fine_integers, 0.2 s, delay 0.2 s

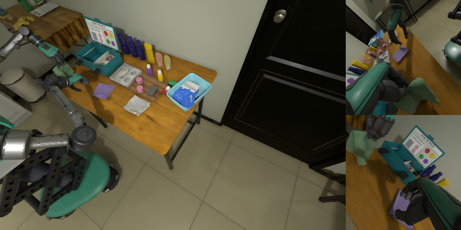R 501 -34 824, 14 5 -99, 93 34 15, 34, tips 15 22 125, 21 71 125, 4 71 125, -13 71 122, -27 73 109. L 566 216 852, 0 1 -100, -2 100 1, 0, tips 15 -40 124, 23 -52 126, 5 -50 124, -12 -47 122, -28 -49 109. Base. Camera 230 -888 1528, 42 30 -86, 48 -87 -7
50092,-3363,82364,17455,24979,1937,3369,1503,2232,12453,2092,7093,12541,402,7108,12502,-1296,7145,12206,-2749,7327,10900,56556,21598,85241,255,-31404,-178,0,1514,-4001,12435,2251,-5165,12603,473,-4966,12440,-1211,-4663,12193,-2795,-4899,10908,0,0,0

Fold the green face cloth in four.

50097,-3356,82369,17455,24977,1932,3363,1520,2229,12424,2085,7131,12499,406,7166,12487,-1299,7149,12203,-2740,7333,10897,56881,23626,83555,246,-31406,-662,0,1963,-7427,10619,1857,-3091,11611,505,-4122,12006,-1212,-4658,12194,-2790,-4895,10908,1,-2,2
